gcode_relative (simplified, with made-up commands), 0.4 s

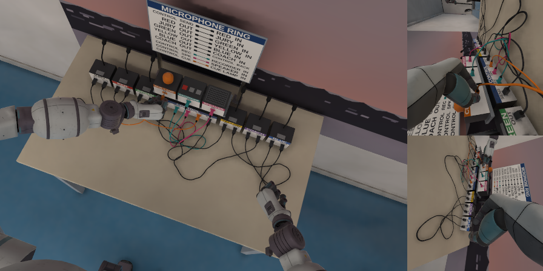R 561 -441 215, 62 -35 -70, 49 87 0, 11, tips 21 35 153, 23 80 155, 9 54 92. L 779 109 148, 83 -3 -55, -4 99 -11, 0, tips 20 -43 153, 24 -71 156, 9 -56 78. Base. Camera 218 -181 1477, 34 5 -94, 34 -94 7

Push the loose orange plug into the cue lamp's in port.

T1 G91 G1 X0.0 Y0.0 Z0.0 A0.0 B0.0 C0.0 S10.9
T2 G91 G1 X10.1 Y-0.6 Z-0.2 A0.0 B-0.3 C-0.1 S0.0
T2 M100 (thumb) -0.5 -1.7 -0.6
T2 M100 (index) 0.1 1.1 -0.3
